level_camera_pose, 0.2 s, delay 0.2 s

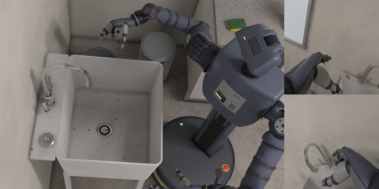R 28 1438 997, -34 43 -84, -94 -13 32, 58, tips 15 -3 125, 15 96 126, 6 44 75, -10 41 67, -22 39 60. L 229 1330 361, -61 49 62, 78 21 59, 96, tips 15 12 123, 21 -106 124, 4 -106 125, -13 -107 122, -28 -104 102. Camera 2037, 10 88 46, 99 -11 0
R507859499466543416406487532058t500500500i500500500m500500500r500500500l500500500 L557832340439549562578521559096t500500500i500500500m500500500r500500500l500500500

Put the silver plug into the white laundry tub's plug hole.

R498874484471554421406499534033t500517500i500481500l500501501 L557833340439549562578521559096
